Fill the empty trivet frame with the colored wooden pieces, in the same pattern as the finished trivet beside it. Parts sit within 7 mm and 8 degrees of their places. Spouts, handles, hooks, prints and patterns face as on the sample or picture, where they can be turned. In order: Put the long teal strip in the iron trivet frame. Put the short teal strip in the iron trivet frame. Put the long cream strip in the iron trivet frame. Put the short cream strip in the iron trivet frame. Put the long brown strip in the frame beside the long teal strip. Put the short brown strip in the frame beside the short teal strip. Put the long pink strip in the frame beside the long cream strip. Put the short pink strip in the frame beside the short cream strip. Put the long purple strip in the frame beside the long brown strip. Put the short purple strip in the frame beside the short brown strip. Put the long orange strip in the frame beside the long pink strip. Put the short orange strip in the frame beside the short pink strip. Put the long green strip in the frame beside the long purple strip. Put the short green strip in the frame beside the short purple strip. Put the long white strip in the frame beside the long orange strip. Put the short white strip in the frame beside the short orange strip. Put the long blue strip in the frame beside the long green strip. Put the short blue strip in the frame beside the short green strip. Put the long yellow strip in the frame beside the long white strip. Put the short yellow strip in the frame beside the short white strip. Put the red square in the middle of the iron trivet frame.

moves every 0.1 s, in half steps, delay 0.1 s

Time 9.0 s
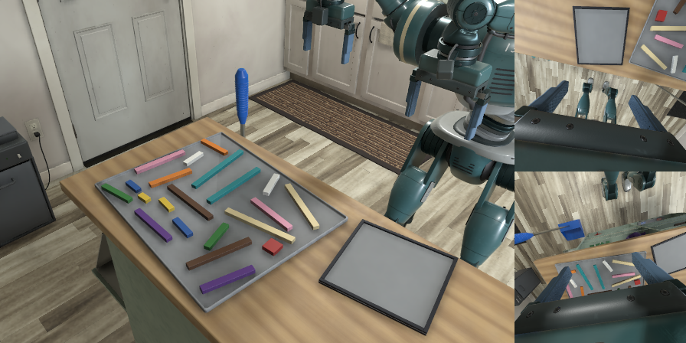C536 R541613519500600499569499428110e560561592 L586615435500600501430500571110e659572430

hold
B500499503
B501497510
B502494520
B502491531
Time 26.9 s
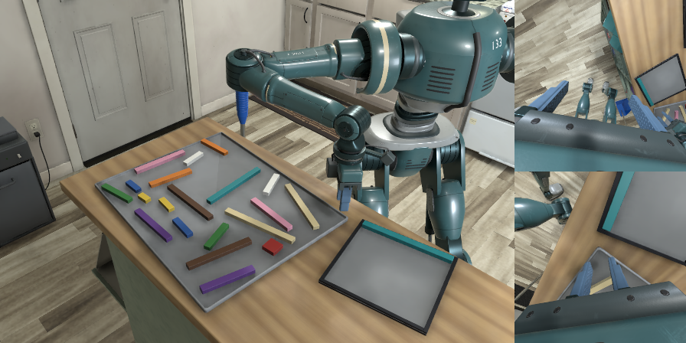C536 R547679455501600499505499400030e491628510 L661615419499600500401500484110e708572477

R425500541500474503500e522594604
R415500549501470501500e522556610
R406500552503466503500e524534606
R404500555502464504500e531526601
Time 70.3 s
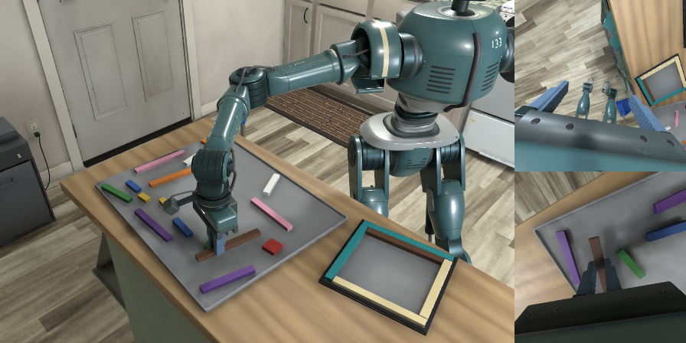C536 R482681420498600502444497583016e494622493 L661615420500600500401500484110e708572477

R609488496507482504500
R610496498507482504500
R609500496507482504500
R609502496507482504500e519520463
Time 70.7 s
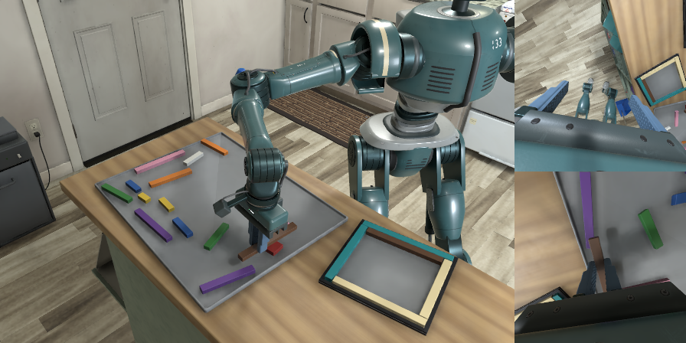C536 R503679419494600506435492575016e495624491 L661615420500600500401500484110e708572477

R610502495507482504500e523520458
R609500493509482503500
R607500495509482503500
R606502496509482503500
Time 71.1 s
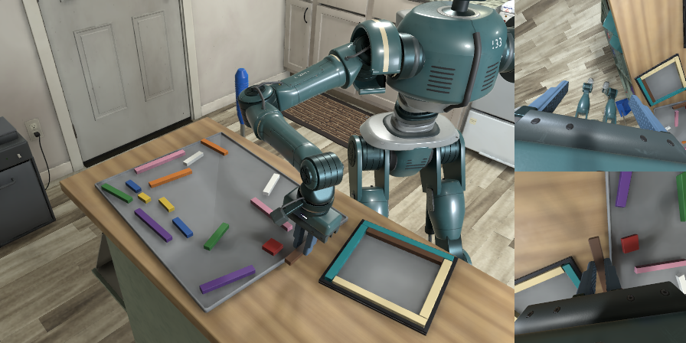C536 R526679417490599511426486565016e500629482 L661615420500600500401500484110e708572477

R600508496507484501500
R589516497506486503500e540512452
R564516497504490501500e529504467
R541510498503494500500e519498477
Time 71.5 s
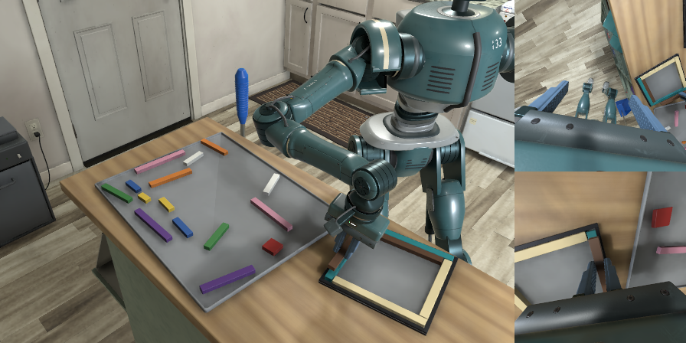C536 R548681416486598514419481555016e511634469 L661615419500600500401500484110e708572477

R520506500e508496488
hold
hold
hold
hold
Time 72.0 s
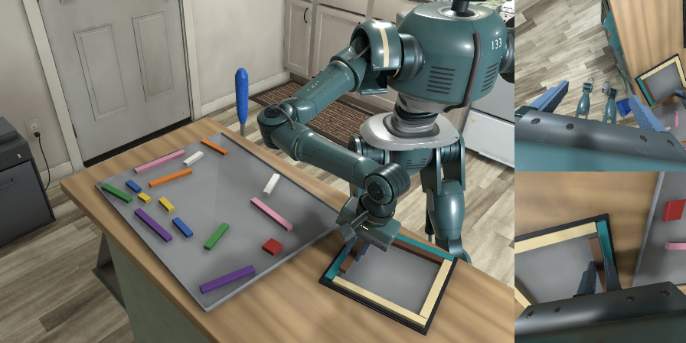C536 R550682416486598515418481554016e512633468 L661615419499600500401500484110e708572477

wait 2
R499512499
R500524497501500501500
R498520496
R497508494499500501500
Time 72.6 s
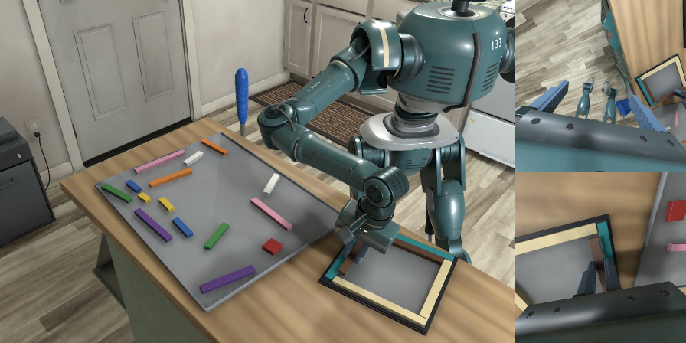C536 R550685416486598515418480554016e512634468 L661615420500600500401500484110e708572477

R497508497494500503500
R499514501493498504500
R497514503494500503500
R496506504
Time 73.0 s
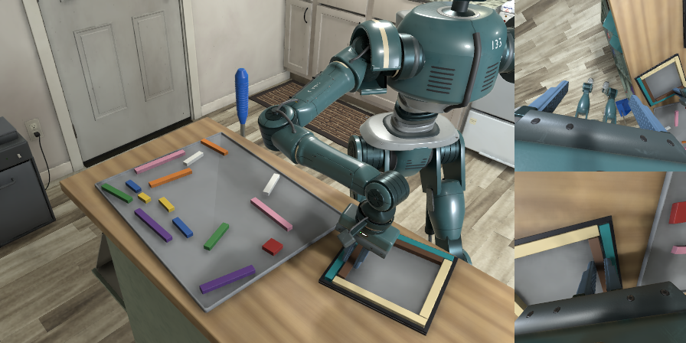C536 R549687416484598512418480554016e512635469 L661615420499600500401500484110e708572477

R496500504
R500500503500500500510
R500500503501500501508
hold
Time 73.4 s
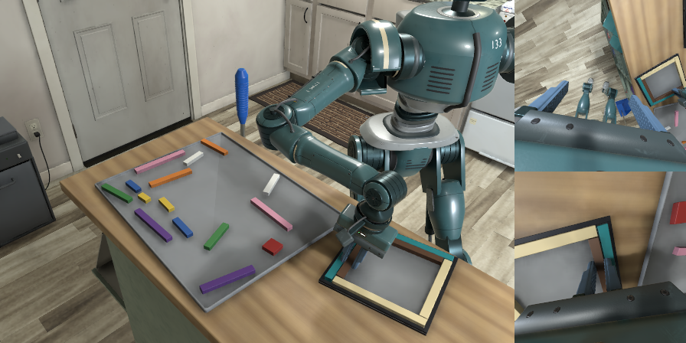C536 R549688416484598511419480555022e511635469 L661615419499600500401500484110e708572477

R500500500500500500500
hold
hold
R500488500
R497476503500500500506
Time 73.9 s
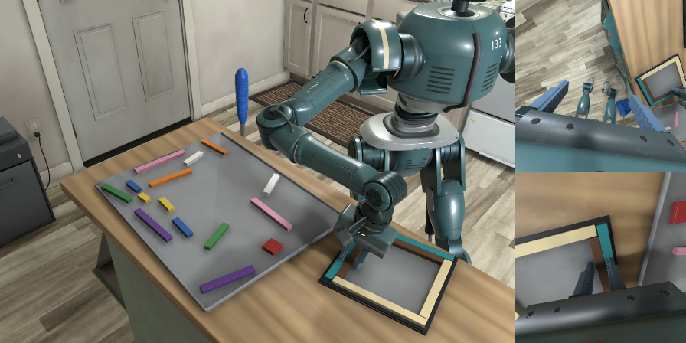C536 R549687416483598511419480554024e511635469 L661615419499600500401500484110e708572477

R482468513
R461468529499502499500
R439472547497504497500
R424478560497506497500
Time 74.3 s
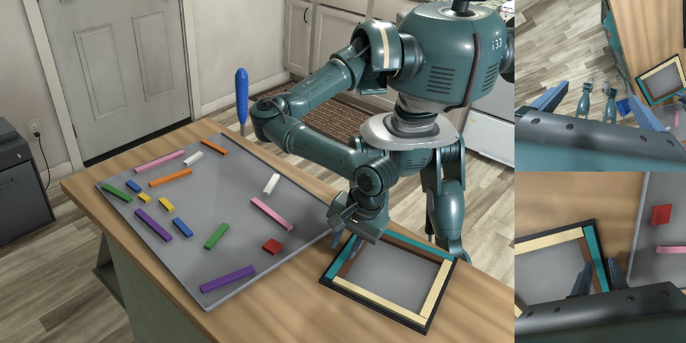C536 R541681422484598510419481556030e504630476 L661615419499600500401500484110e708572477

R417488564499506499500
R417496564499506499500
R417500564497506497500
R417500564498506496500
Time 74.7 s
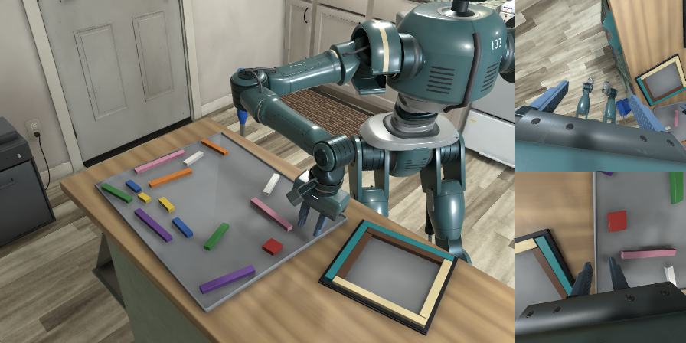C536 R526679434486599509421484559030e495623491 L661615419499600500401499484110e708572477

R419500564498506496500
R419500564499506499500
R418500563499506499500
R418500563497506497500
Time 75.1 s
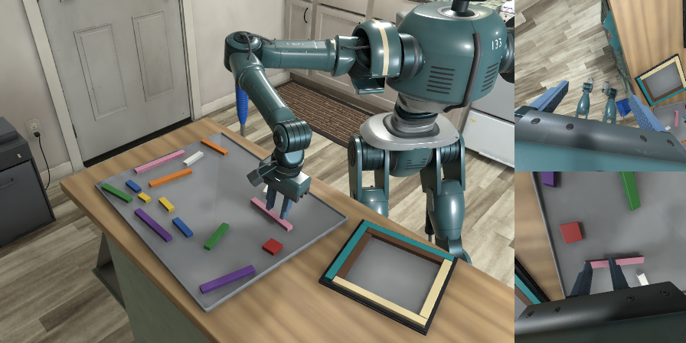C536 R506679450489599508424487563030e490604515 L661615420499600500401500484110e708572477

R415500563497506497500e509448575
R417500564497506497500e513456568
R418500563498506496500e514466561
R418500563498506496500
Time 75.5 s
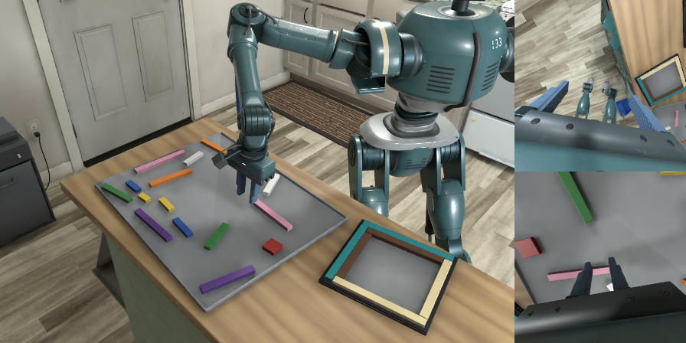C536 R488679464492599506426490567030e493594530 L661615420499600500401500484110e708572477

R418500563497506497500
R417498564499506499500
R417498564499506499500
R417500561497506497500e509502534
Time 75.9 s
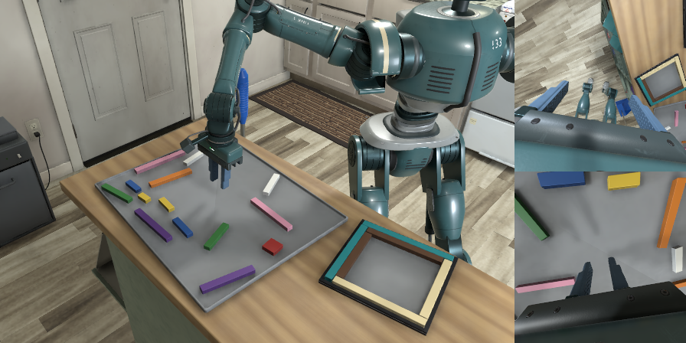C536 R470679478494600504429493570030e496590539 L661615420499600500401500484110e708572477

R417500561497506497500e505510527
R418500563497506497500e503512523
R417500564499506499500e500516517
R418500563499506499500e497518509
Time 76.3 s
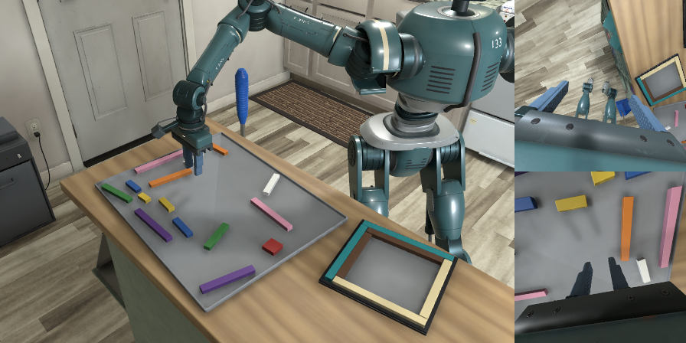C536 R453679491496600502432496574030e497593544 L661615420499600500401499484110e708572477

R417502561498506496500e494522500
R417504561498506496500e490530493
R423514557499506499500
R432520551499504499500
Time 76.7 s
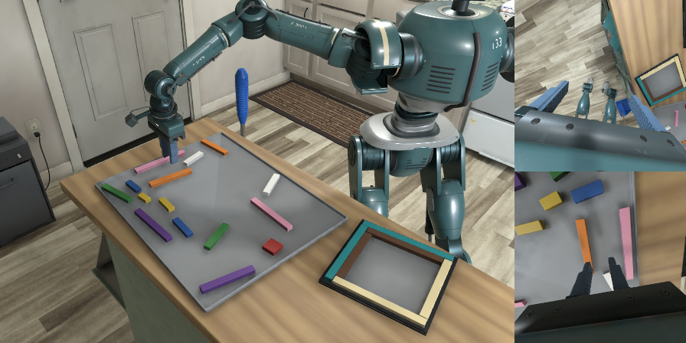C536 R436680505499600501436499577030e495599543 L661615420499600500401500484110e708571477

R450518538
R467512523500502500500
R483506512
hold
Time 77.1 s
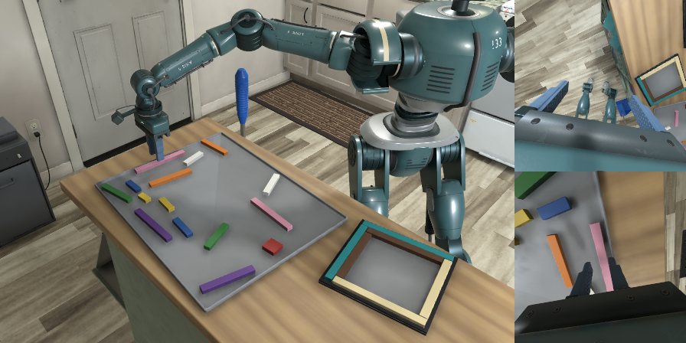C536 R428683510500600500437500578030e493604540 L661615420499600500401500484110e708572477

hold
hold
hold
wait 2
R500512503
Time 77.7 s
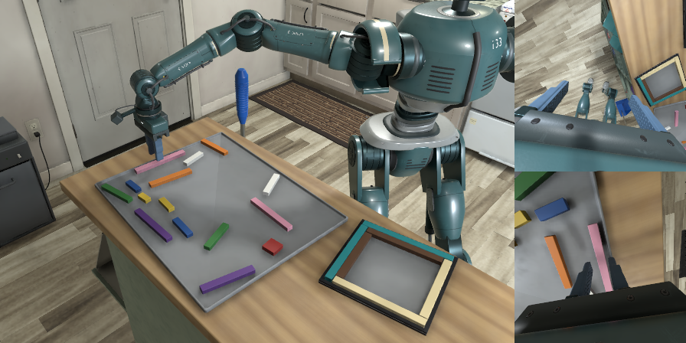C536 R428683511500600501437500578030e493604540 L661615420499600500401500484110e708572477

R502524504
R500526503
R500522500
hold
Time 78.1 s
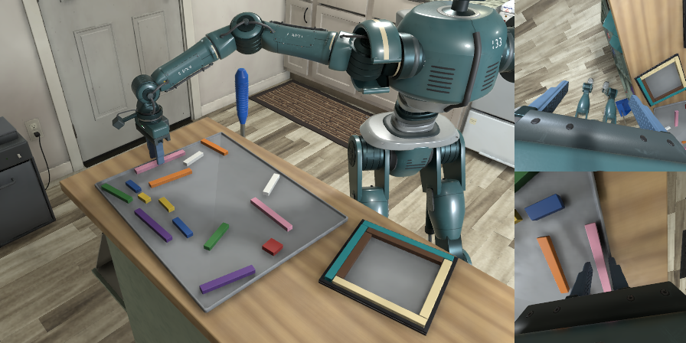C536 R428688511500600501437499578030e493606539 L661615420499600500401500484110e708572477

R500504500
hold
R500500500500500500480
hold
hold
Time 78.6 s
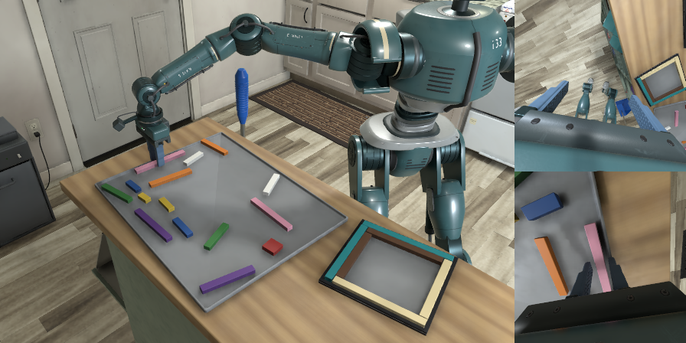C536 R428688511500600501437499578026e493606539 L661615420499600500401500484110e708572477

hold
hold
hold
R500500500500500500494
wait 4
R500484500
R503470497
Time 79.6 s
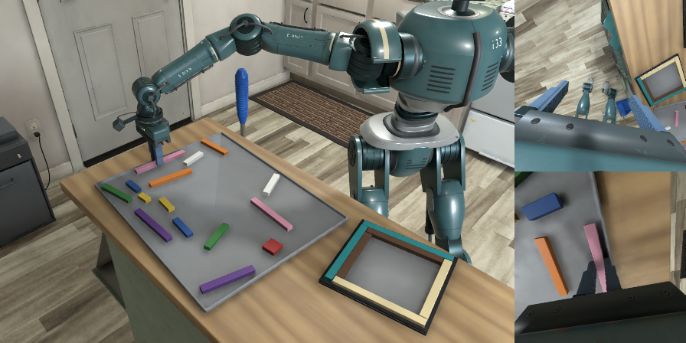C536 R428688511500600501437499578016e493606539 L661615420500600500401500484110e708572477

R521464484499492501500
R542466465499484501500
R564472448499474501500e516466529
R579480435497468503500e516468527
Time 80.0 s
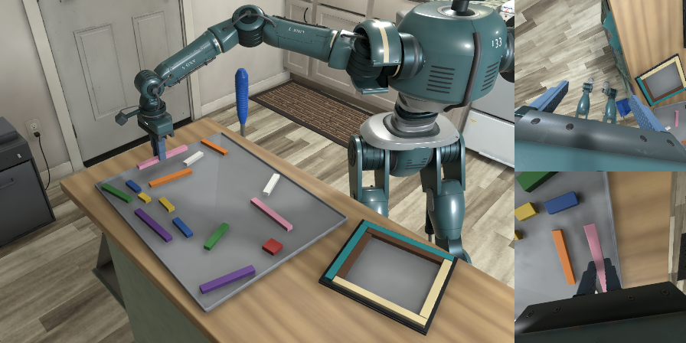C536 R434681506499600500431499572016e495599544 L661615420500600500401500484110e708572477

R586490427497466503500e513474518
R589496427497466503500e507480507
R589500427497466503500e504486501
R589500427497466503500
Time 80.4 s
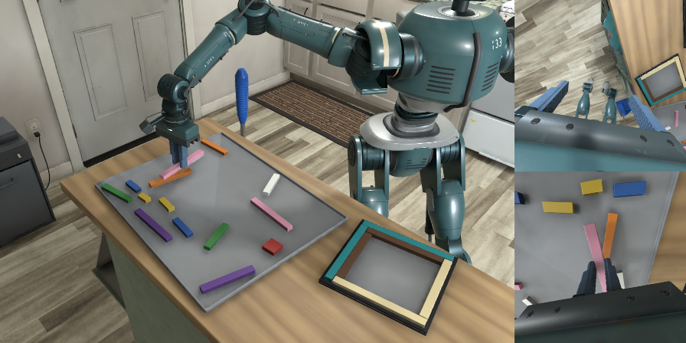C536 R452679491496600498415498553016e497594546 L661615420500600500401500484110e708572477

R589500427499466501500
R588500429499466501500
R588500429499466504500
R586500427499466504500e487512468
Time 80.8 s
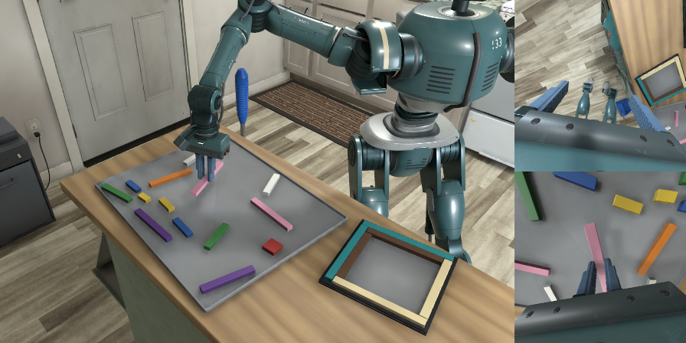C536 R471679475495600496405496530016e496593541 L661615419500600500401500484110e708572477

R586500427499466504500
R586500427499466504500
R588502429500466506500
R588500429500466506500
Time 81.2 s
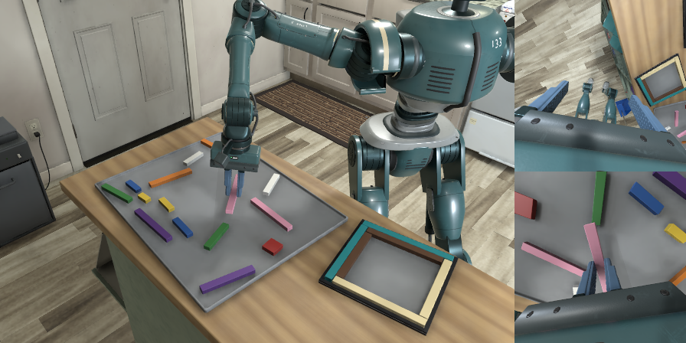C536 R489679459492599493400492505016e493597531 L661615420500600500401500484110e708572477

R586500430499466504500
R586500427499466504500
R586500427500466506500
R586500427500466506500
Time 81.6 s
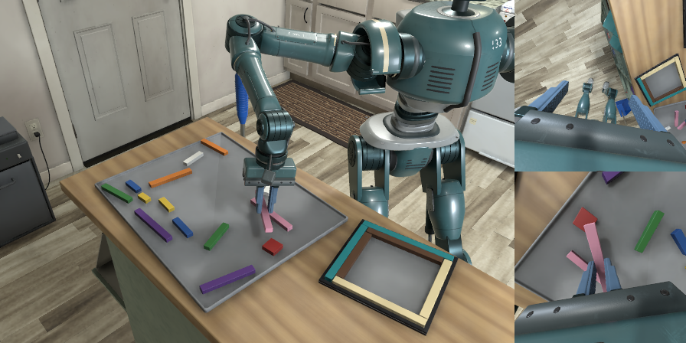C536 R508679443490599491403488480016e490606515 L661615420500600500401500484110e708572477

R586500427500466506500
R586500427502466507500
R586500427502466507500
R586500427500466506500e539550402
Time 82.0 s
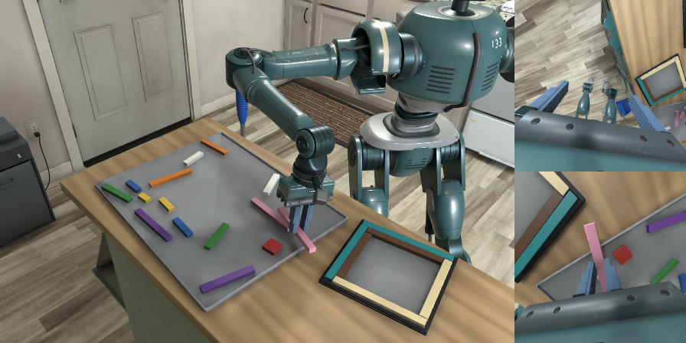C536 R526679428488599490412484456016e494620494 L661615420500600500401500484110e708572477

R586500427500466506500e547544404
R586498427500466508500
R588500429502466507500
R586500427502466507500
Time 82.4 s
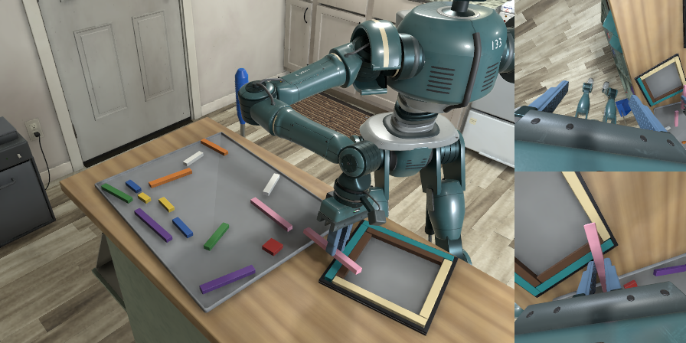C536 R545679412486598487427481435016e505629474 L661615419500600500401500484110e708572477

R579506435502470507500
R569512442500474506500
R551514458499480504500
R532510472500486503500
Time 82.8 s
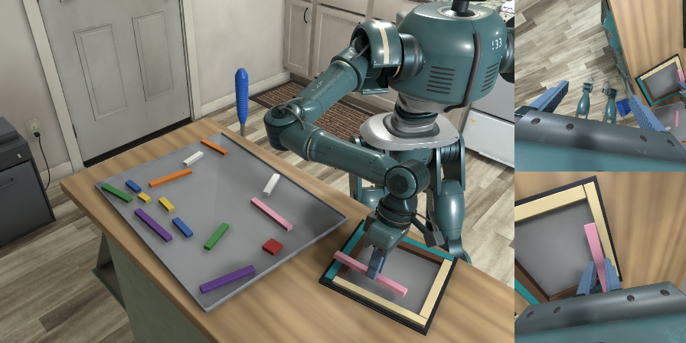C536 R561681398484598486443479420016e519632460 L661615419500600500401500484110e708572477

R515504487
hold
hold
hold
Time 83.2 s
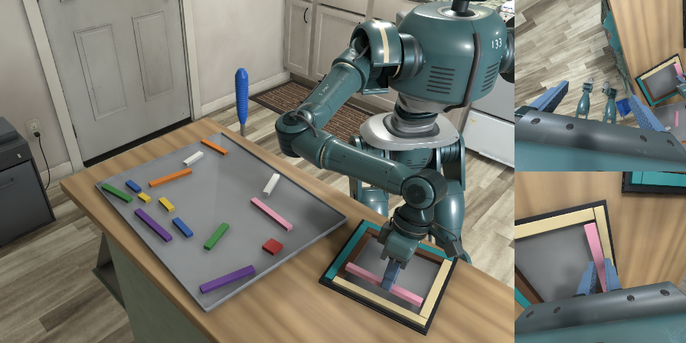C536 R564681396484597485447478418016e521633459 L661615420500600500401500484110e708572477

R500502500
hold
hold
hold
R501514499
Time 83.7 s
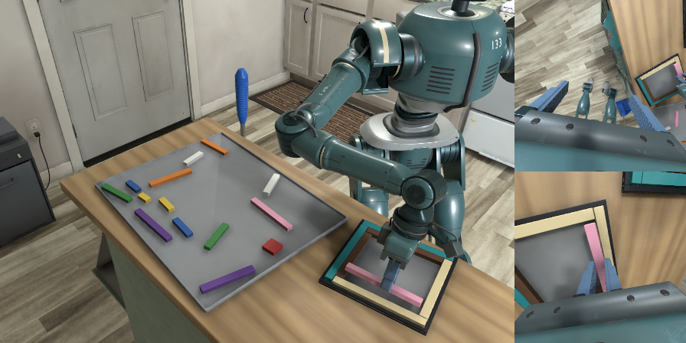C536 R564682396484598485447479418016e521633459 L661615420499600500401500484110e708572477

R501526499
R503520497
R504506496499500499500
R504508496496500496500
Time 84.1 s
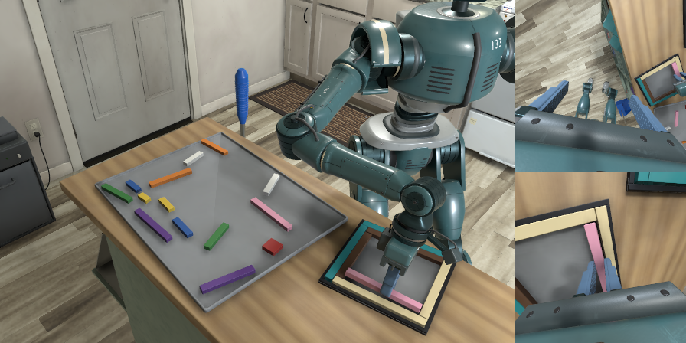C536 R564685395484598485447479418016e522634459 L661615419499600500401500484110e708572477

R500516497494500492500
R497514497
R496506496
R496500496
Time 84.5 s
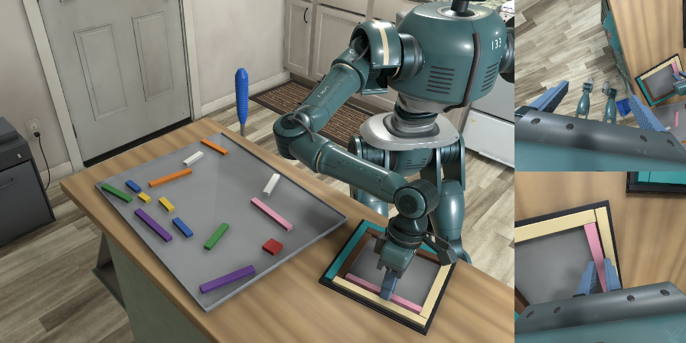C536 R564688395488598482446479419016e520635460 L661615419499600500401500484110e708572477

R497500497500500500510
R499500499500500500508
hold
hold
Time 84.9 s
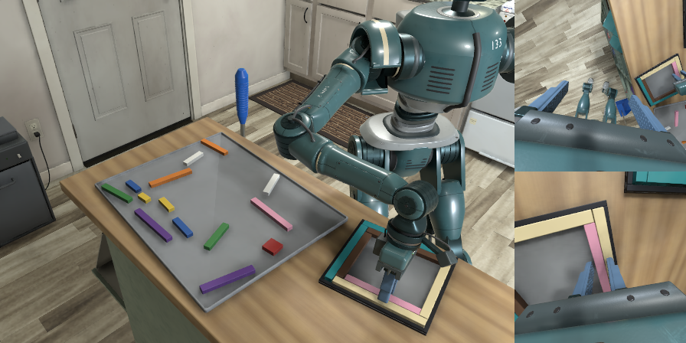C536 R564688394488598483446479419024e520635460 L661615420499600500401500484110e708572477

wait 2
R499488501
R497476503500500500506
R483468517500502500500
R468470536501504499500
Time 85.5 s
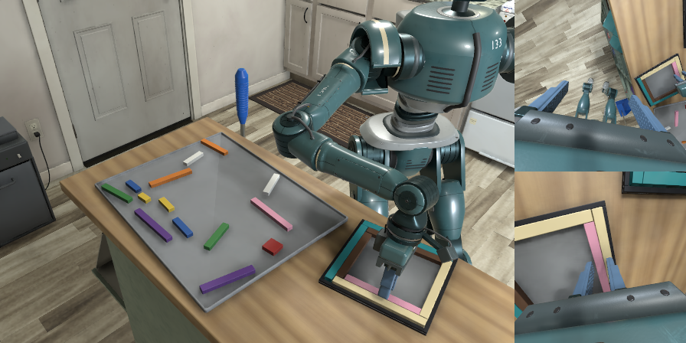C536 R563685395488598482446479419028e520634460 L661615419499600500401500484110e708572477

R450472555504508496500
R438478568506510494500
R431488575506510494500
R431496575506510494500
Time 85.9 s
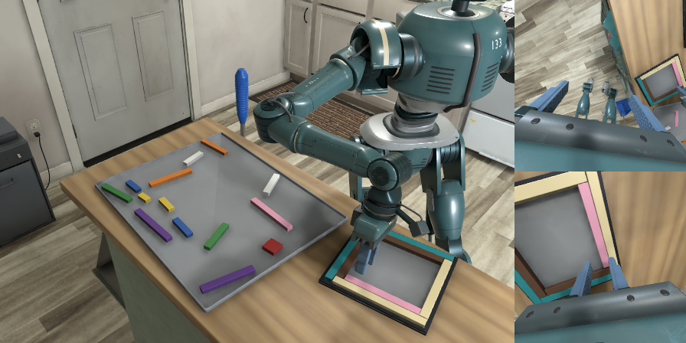C536 R550679409490599486440483422030e506629474 L661615420499600500401500484110e708572477

R431500575507510496500
R431500575507510496500
R432500576508510494500
R434500575507510493500
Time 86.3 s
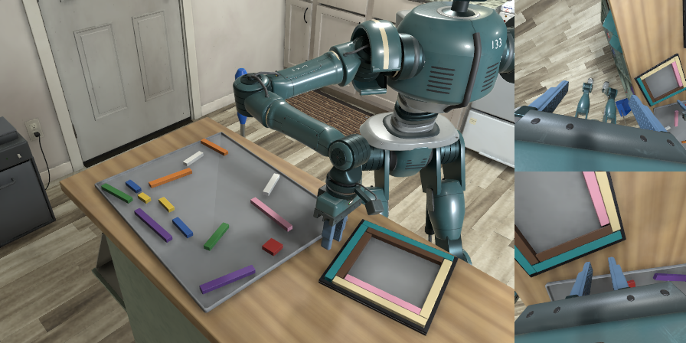C536 R535679426493599491433489426030e495621492 L661615420499600500401499484110e708572477

R432500574506510494500
R432502574507508496500
R431504575507508496500
R432506574507510496500
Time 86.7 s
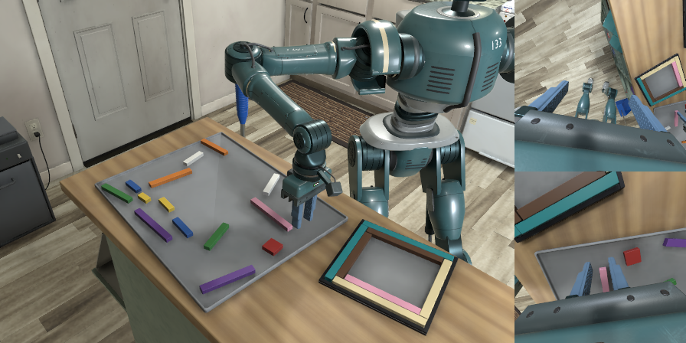C536 R521679442497600495428495430030e490609511 L661615420499600500401500484110e708572477

R438512568507510496500e500456569
R448518561507508496500
R460518545
R472512529503504500500
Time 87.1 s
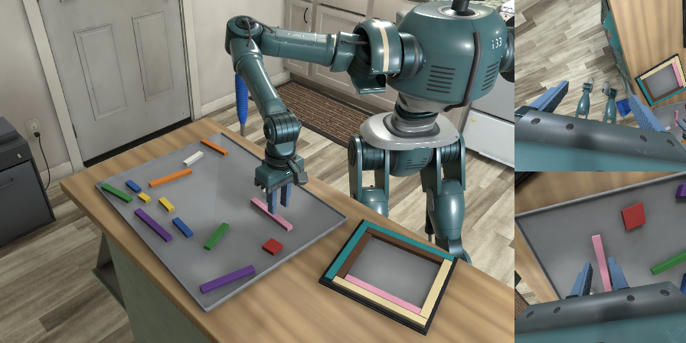C536 R509682455499600499424499435030e491601523 L661615420500600500401500484110e708571477

R488506513
hold
R500500500
hold
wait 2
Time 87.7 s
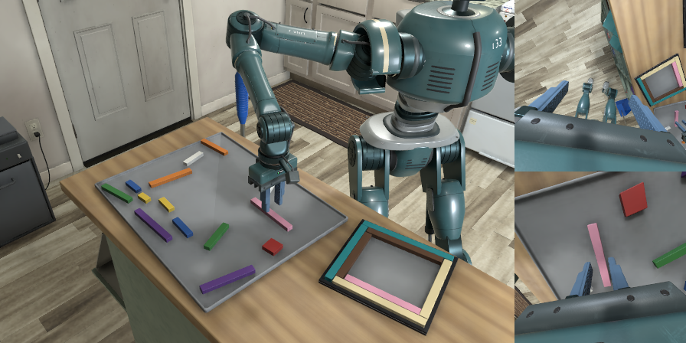C536 R508683456499600500424499435030e491600524 L661615420499600500401500484110e708572477

hold
R500512500
R497524500
R497526500499500499500
R500522500
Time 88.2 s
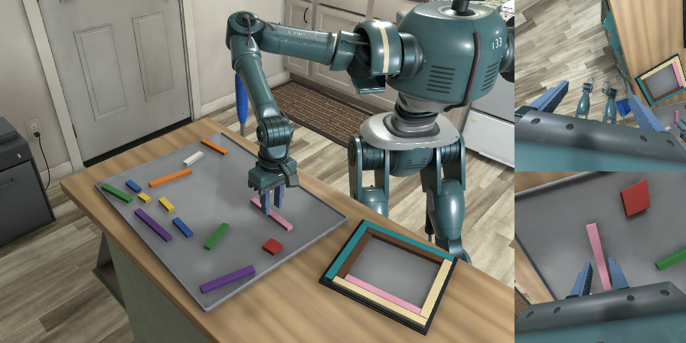C536 R507686456499600500424499435030e491600523 L661615419499600500401500484110e708572477

R500512500
hold
hold
R500500500500500500480
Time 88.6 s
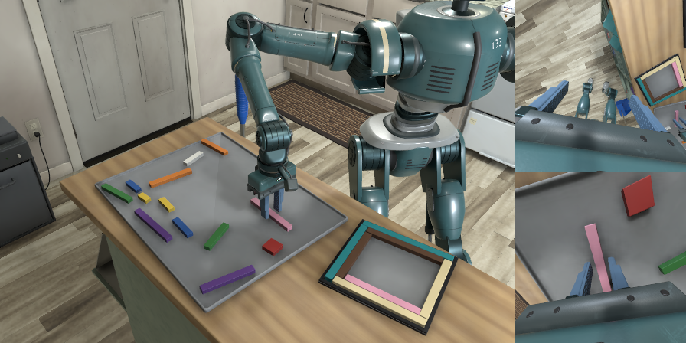C536 R507689456500600500424500435030e491601522 L661615420499600500401500484110e708571477

hold
hold
hold
hold
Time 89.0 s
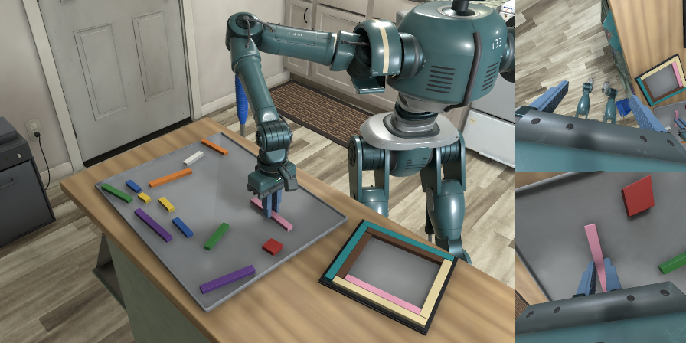C536 R507689456500600500424500435016e491601522 L661615420499600500401500484110e708572477

hold
R500484500500500500494
R501470499500502500500
R517464488501508499500
R536468477500516497500
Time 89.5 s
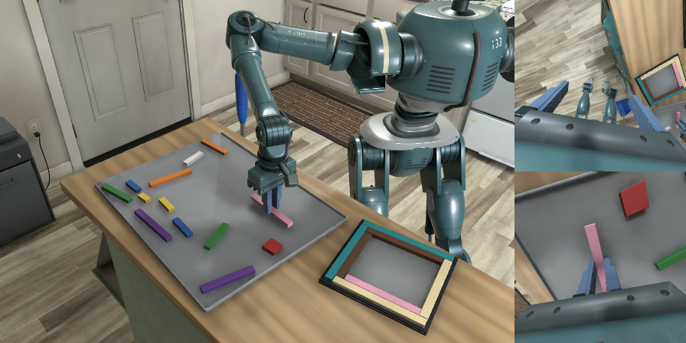C536 R509683456500600500422500437016e491600523 L661615420499600500401500484110e708572477

R556474462498526496500
R570480453498534496500
R575488450500536494500
R577496449500536494500
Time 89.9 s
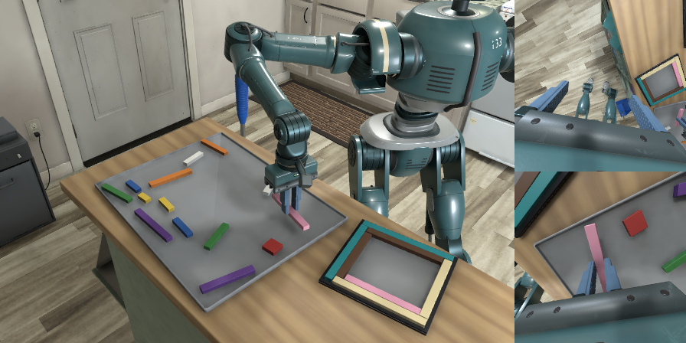C536 R523679446503600499410502456016e490607514 L661615420500600500401500484110e708571477

R577500449500536494500
R577500449500536494500
R575500447498536493500
R575500447498536493500
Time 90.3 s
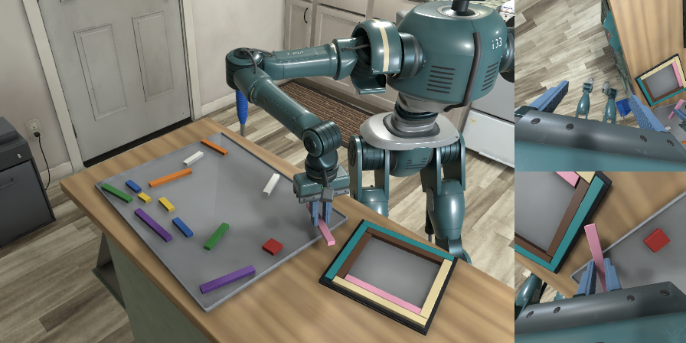C536 R539679435507600498402507481016e492617498 L661615420500600500401500484110e708571477

R575500450501536493500
R575500450501536493500
R577500449501536493500e539530427
R577500449501536493500e544530431
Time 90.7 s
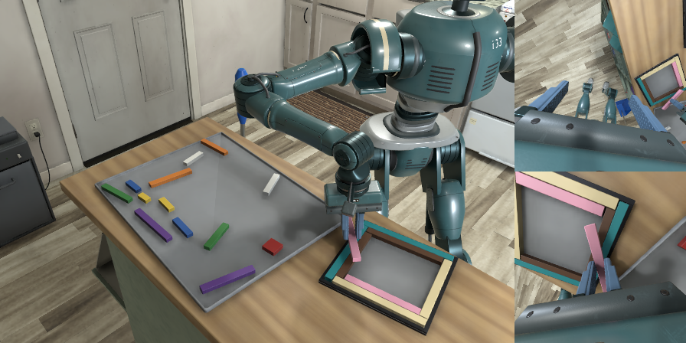C536 R555679424511599496401511508016e499626483 L661615419500600500401500484110e708572477

R577498449501536493500e547526434
R575500450504536493500e551528438
R574500449504536493500e555524439
R574502449503534491500
